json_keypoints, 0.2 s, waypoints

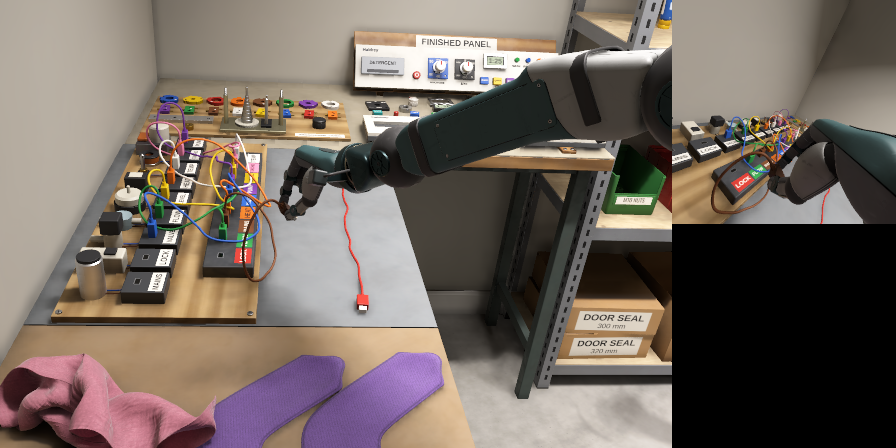R 824 136 151, 36 29 -89, 93 -18 32, 6, tips 15 32 124, 15 60 126, 7 45 64. Base. Camera 72 554 608, 72 -48 -49, -53 -85 6
{"arm": {"points": [780.2, 101.9, 256.9, 811.9, 138.8, 146.5, 835.8, 134.1, 154.8], "thumb": [14.7, 31.9, 123.8], "index": [15.5, 60.4, 125.7], "middle": [6.7, 44.8, 64.2]}, "base": [0.0, 0.0, 0.000]}

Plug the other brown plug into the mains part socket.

{"arm": {"points": [792.4, 127.0, 245.0, 838.3, 197.1, 158.4, 855.7, 188.3, 162.8], "thumb": [16.8, 44.8, 119.8], "index": [17.6, 48.0, 121.6], "middle": [6.7, 44.8, 64.1]}, "base": [0.0, 0.0, 0.001]}
